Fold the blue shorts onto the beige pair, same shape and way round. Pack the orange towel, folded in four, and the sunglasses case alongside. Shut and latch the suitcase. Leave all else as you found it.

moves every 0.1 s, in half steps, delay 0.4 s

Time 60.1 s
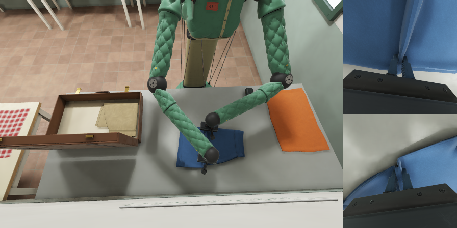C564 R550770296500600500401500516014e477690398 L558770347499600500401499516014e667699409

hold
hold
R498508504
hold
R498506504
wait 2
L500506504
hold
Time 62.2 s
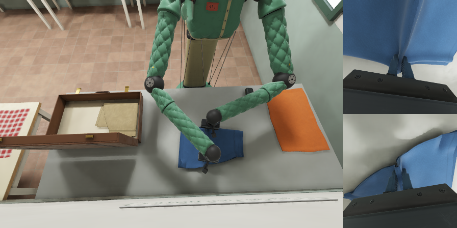C564 R550759297500600500401500516013e473687397 L558758347500600500401500516012e669696407

R501450503e509478484 L501452503
R501454503 L499454502
R501460503 L498460504
R501470503 L498470504
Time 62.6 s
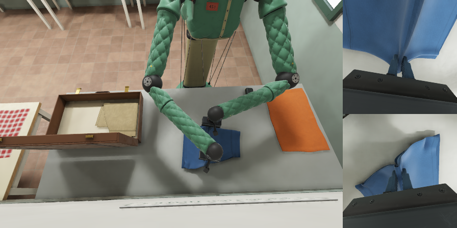C564 R550748297500600500401500516013e470684396 L558748347500600500401500516012e671691405

R501478503 L502480501
R501486503 L502488501
hold
hold
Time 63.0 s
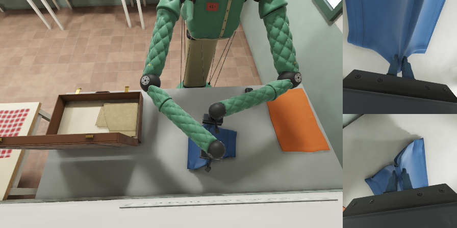C564 R550740297500600500401500516013e468680395 L558740347500600500401500516012e671689403

L501496503
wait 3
R502484501 L501484503
R504468502 L500470504
R505450504499498502500 L501452507
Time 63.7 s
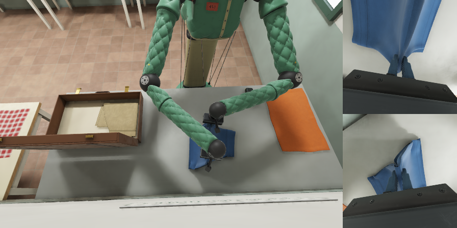C564 R550739297500600500401500516013e468680395 L558739347500600500401500516012e671688403

R504438506 L500438509
R506426507500500500500 L502426510
R505422509e508468482 L502424510e498470481
R505424509 L502426510503498499500e498468481
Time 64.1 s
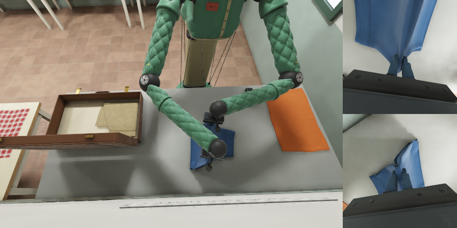C564 R550733297500600500401500516013e467678394 L558733348500600500401500516012e672687402

R502428510 L504428511
R501436512 L504436511e501466483
R500438513 L507438510500502500500e511442476
R500442515500510500500 L509444513500510500500e515444481
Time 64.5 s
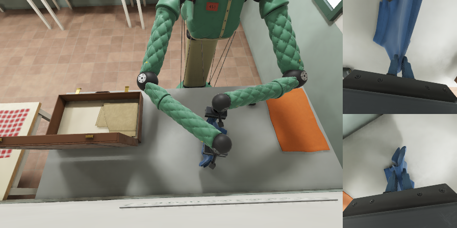C564 R551717298500600499401500516013e465671392 L558717349500600500401500515012e673680399

R496448518500520500500 L515448516502520501500e514460489
R496450524500524500500 L520450518502524501500e522454490
R492452527500524500500 L526452516500524500500e529440489
R489454530502524501500e488480497 L532454517500524500500e532450497
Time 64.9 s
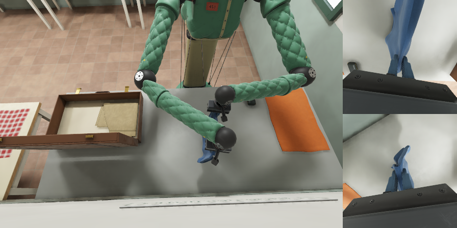C564 R551705300500600499402500519013e463667391 L560705351500600500402500518012e676670395

R489456534502524501500e478462495 L536456518502524501500e529470504
R488458536500524500500e473458497 L537460519502524501500
R487462538500524500500e474464499 L538462517500526500500
R489464539500526500500e480472500 L537464515500526500500
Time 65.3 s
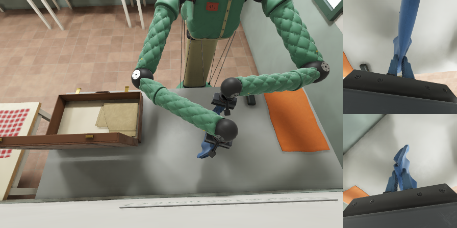C564 R549695306500600500407500536013e458665392 L565695354500600500407500536012e683658394

R490466537500526500500e482474501 L534468511501524498500
R492472536503524499500e482472501 L530472507501524498500
R493474534503524499500e487478500 L526474505500524500500
R493474534500524500500e487476500 L525474503500524500500
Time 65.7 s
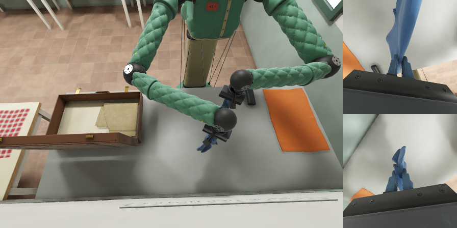C564 R546687314499600499415500553013e450656392 L573687357500600500416499553012e691653396

R494476537500524500500e481470502 L525476503500524500500
R496476538500524500500e488478501 L524478504500524500500
R495476540500524500500e492494503 L524478504500524500500
R497476540500524500500e495496502 L523476504500524500500
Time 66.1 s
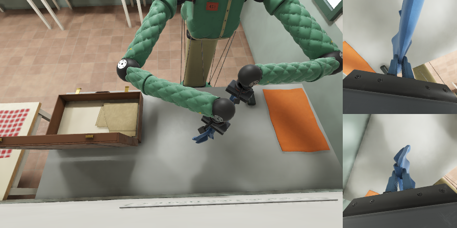C564 R545682321499600500427500568013e444650394 L579682358500600500427500568012e697649398

R496480538500524500500e490484502 L521478503500524500500e514470502
R496482538500524500494e486470502 L520480500500524500500e519452502
R495482540503524499494e488480503 L520482500500524500500e514462502
R497482540503524499495 L519482502500524500500
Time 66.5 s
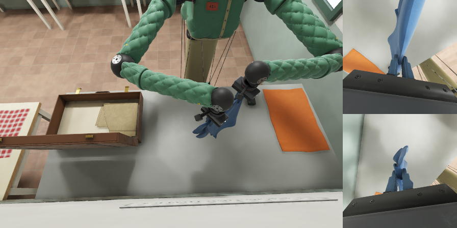C564 R544677329499600499441500581011e439646396 L584678359500600501441499581012e701646400

R496486538500524500500 L518484504500524500500
R498488539500526500500 L517488501500524500500
R500490538500524500500 L515490500500524500500
R501490536500524500500 L513490500500524500500
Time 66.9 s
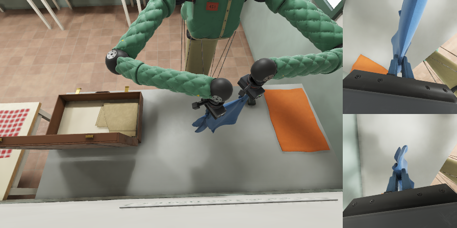C564 R543674337500600500457500590010e434641398 L589674358500600500457500590012e706638402

R501490536500524500500 L512490499500524500500
R501490536500524500500 L511492494498524499500
R502492534500524500500 L510492492498524499500
R503494532500522500500 L509494491500524500500
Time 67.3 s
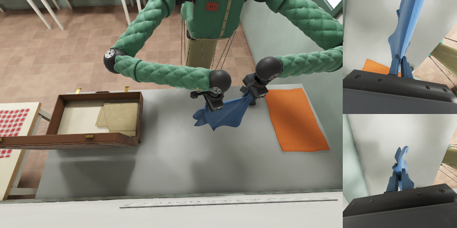C564 R543673345500600500474500597010e432642400 L592672358500600501474499597008e708637403

R505496528502520501500 L506496492500520500500
R503496521502516501500 L505496494500514500500
R502496514500510500500e503498497 L504496495500510500500
R502496510
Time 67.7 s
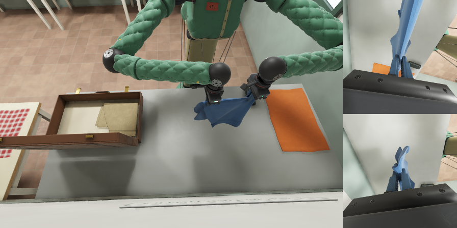C564 R543672352500600499492501600010e430643401 L594671356500600500492500600008e709636404

hold
hold
hold
hold
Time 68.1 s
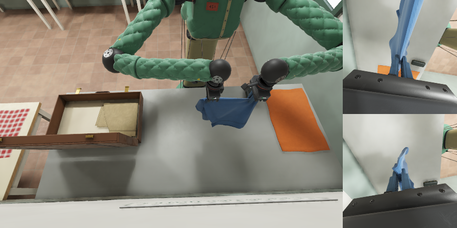C564 R544671355499600500501500600010e430643401 L595672354500600500501500600007e709636404

hold
L498494504
hold
L498496504
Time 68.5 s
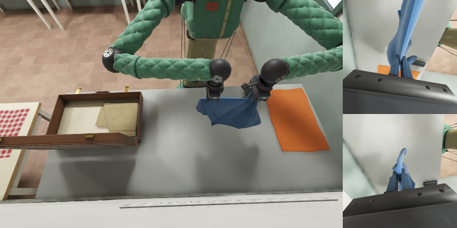C564 R544671355500600500501500600010e430643401 L595672354500600500500500600007e709636404

hold
hold
hold
hold
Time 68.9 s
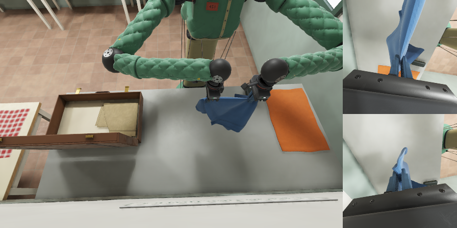C564 R544671355500600500501500600010e430643401 L595671354500600500500500600007e709636404

hold
hold
hold
hold
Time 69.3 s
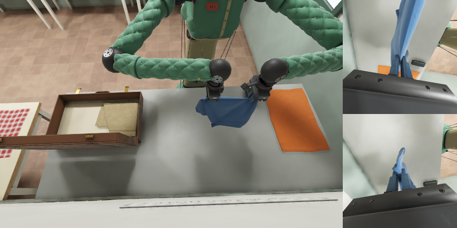C564 R544671355499600500501500600010e430643401 L595671354500600500500500600007e709636404

hold
hold
hold
hold
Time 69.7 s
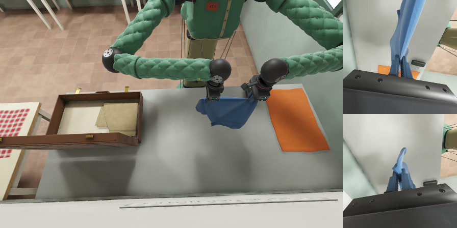C564 R544671355500600500501500600010e430643401 L595671354500600500500500600007e709636404

hold
hold
hold
hold
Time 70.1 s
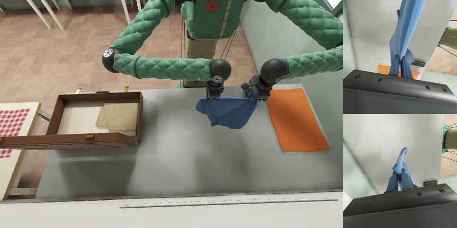C564 R544671355499600500501500600010e430643401 L595671354500600500500500600007e709636404

hold
hold
hold
hold
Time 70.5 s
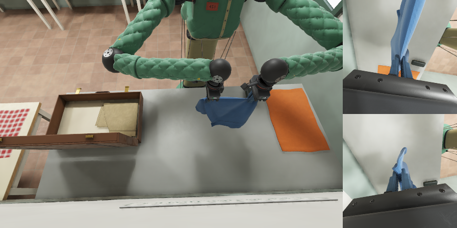C564 R544671355499600500501500600010e430643401 L595671354500600500500500600007e709636404

hold
hold
hold
hold
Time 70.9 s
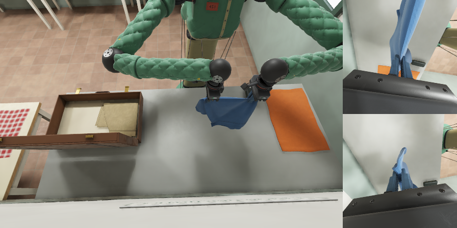C564 R544671355499600500501500600010e430643401 L595671354500600500500500600007e709636404

hold
hold
hold
hold
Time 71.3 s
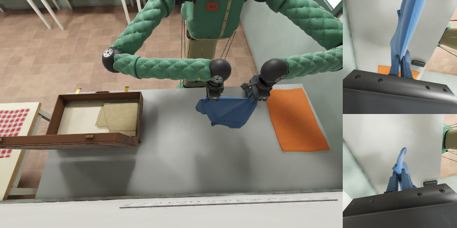C564 R544671355500600500501500600010e430643401 L595671354500600500500500600007e709636404

hold
hold
hold
hold
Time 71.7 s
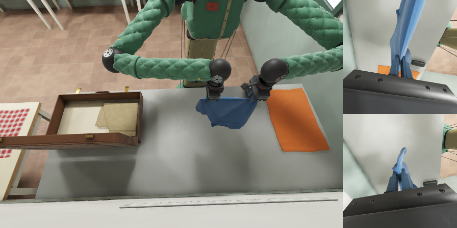C564 R544671355499600500501500600010e430643401 L595671354500600500500500600007e709636404

hold
hold
hold
hold
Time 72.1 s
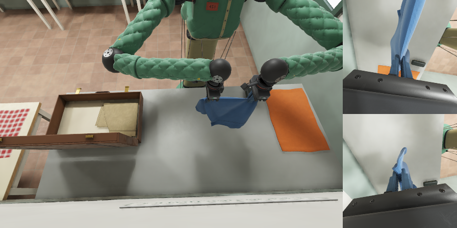C564 R544671355499600500501500600010e430643401 L595671354500600500500500600007e709636404

hold
hold
hold
hold
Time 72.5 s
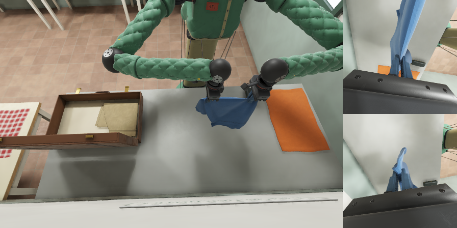C564 R544671355500600500501500600010e430643401 L595671354500600500500500600007e709636404

hold
hold
hold
hold
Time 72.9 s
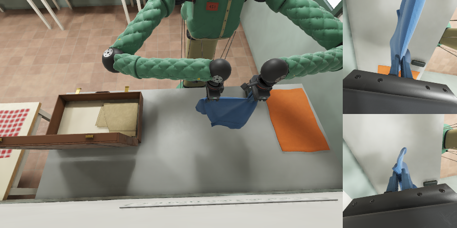C564 R544671355499600500501500600010e430643401 L595671354500600500500500600007e709636404

hold
hold
hold
hold
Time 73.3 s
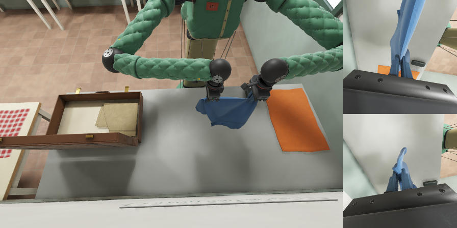C564 R544671355499600500501500600010e430643401 L595671354500600500500500600007e709636404

hold
hold
hold
hold
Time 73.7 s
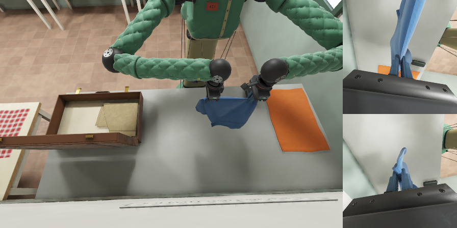C564 R544671355499600500501500600010e430643401 L595671354500600500500500600007e709636404

hold
hold
hold
hold
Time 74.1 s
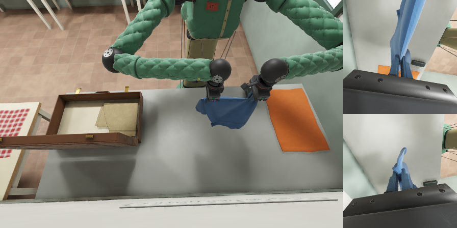C564 R544671355499600500501500600010e430643401 L595671354500600500500500600007e709636404

hold
hold
hold
hold
hold
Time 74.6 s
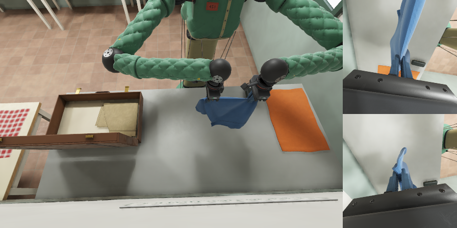C564 R544671355499600500501500600010e430643401 L595671354500600500500500600007e709636404

hold
hold
hold
hold
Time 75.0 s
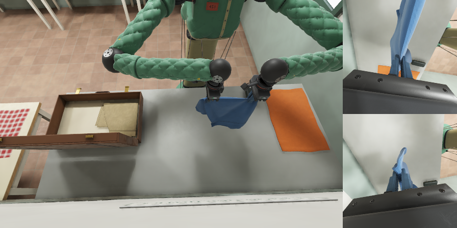C564 R544671355499600500501500600010e430643401 L595671354500600500500500600007e709636404

hold
hold
hold
hold
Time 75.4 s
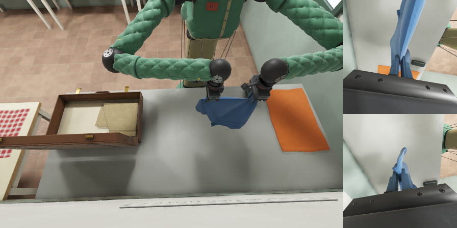C564 R544671355499600500501500600010e430643401 L595671354500600500500500600007e709636404

hold
hold
hold
hold
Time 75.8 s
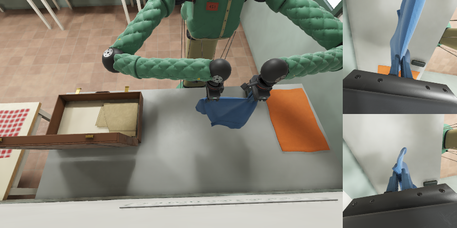C564 R544671355499600500501500600010e430643401 L595671354500600500500500600007e709636404

hold
hold
hold
hold
